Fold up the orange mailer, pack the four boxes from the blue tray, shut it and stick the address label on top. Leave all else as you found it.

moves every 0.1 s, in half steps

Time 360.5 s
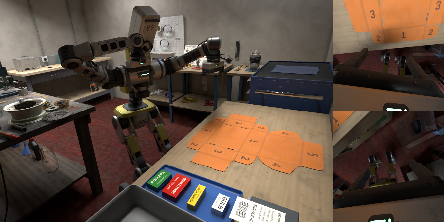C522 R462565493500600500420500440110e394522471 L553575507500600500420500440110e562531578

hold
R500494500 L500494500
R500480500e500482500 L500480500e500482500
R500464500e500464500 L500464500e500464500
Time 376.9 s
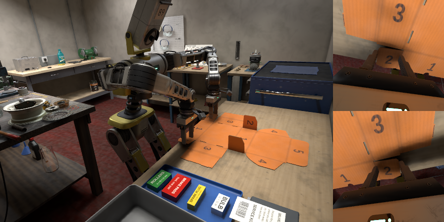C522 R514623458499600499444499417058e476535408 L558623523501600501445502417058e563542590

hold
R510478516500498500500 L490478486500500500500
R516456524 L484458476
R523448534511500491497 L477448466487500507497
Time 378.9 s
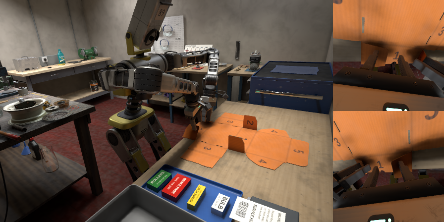C522 R528612479516596523446528421056e480538411 L543618501483595474447469421056e565545583

R482424463487518508500 L508448515505500497500
R492448466492528506500 L511452518508500496500
R498468474495534503497 L512456521509500492497
R502478480496538501500 L511464524509500490500
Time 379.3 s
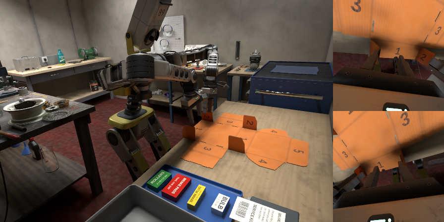C522 R526602472517598514429521433053e475528409 L545607505487597479446476419053e564539586

R504482480496538499500 L506472527510500488492
R504486480496538499500 L502482528509500486500
R504486480498538499500 L498488527507498483496
R503484482498538499500 L494494525507498483500
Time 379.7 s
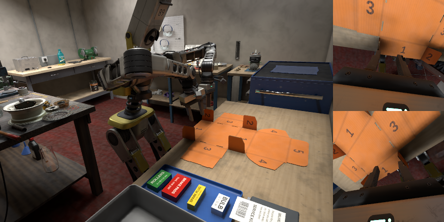C522 R527599468520598507414521453053e474524410 L545604510496599484445485418044e563536588

R502484482497538501496 L495496524505500483495
R502484482496538501500e498476508 L495498524505500483500
R504484480496538499500e497476510 L497500524507498483497
R502484480496536499500e496480507 L501508525507498485500
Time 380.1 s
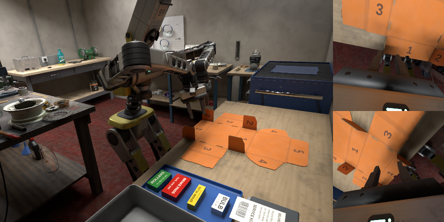C522 R527595464521598499404520479049e473519411 L545603516509599489444496417036e562535589

R502488482498534499500e496486505 L507518525504500489500
R501492490498522499500 L507516517
hold
hold
hold
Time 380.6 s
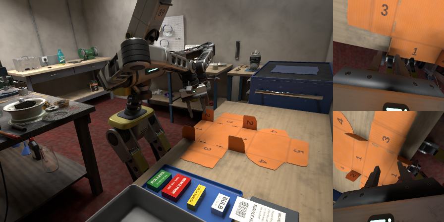C522 R527593462521598494402520495049e473517412 L546606519514598490444500417036e562536591

R514496490501508498500 L501522496e505500489
R527494479501518496500 L504542493500498500500
R534492473501520496500 L507552492
R530492476501518496500 L504548493
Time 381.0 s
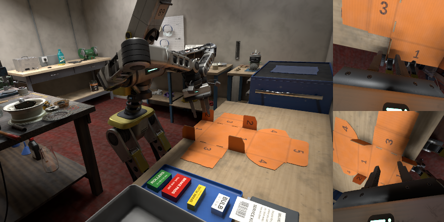C522 R532592458522597492403522505049e473517412 L546613518514598490445500417036e563538588

R519494487501512496500 L501530496
R506500495
L500500500
L500500500500500500464
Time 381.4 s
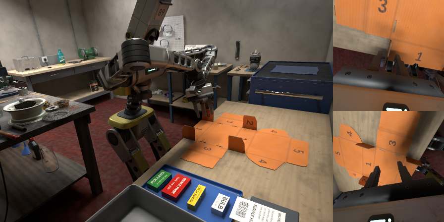C522 R534591456523597492403524510049e473518412 L547617517514598490445500417036e564540586

hold
L500500500
hold
R500500500500502500506 L501498498501500503500
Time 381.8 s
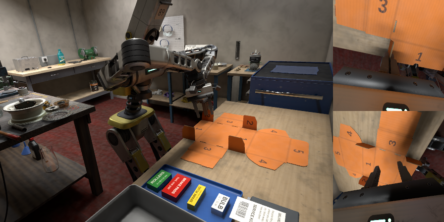C522 R534591456523597492403524510049e473518412 L547617517515598490445500416002e564540586

R500500500501508498500 L505494497508500513500
R501502498501514496507 L510490495517500526500
R501504498501518496500 L513488492522500532500
R500504500501520496506 L513490492522500532500
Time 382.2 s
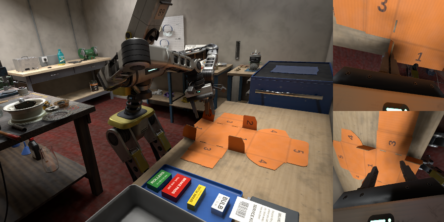C522 R534592456524597490405526519062e473517412 L548615516499600501445500417002e565538582

R502504501501520496500 L513490492520500531500
R503504499499518496507 L513492492521500534500
R501504498499518496500 L514494490521498534500
R501504498501520496507 L514496490521498534500
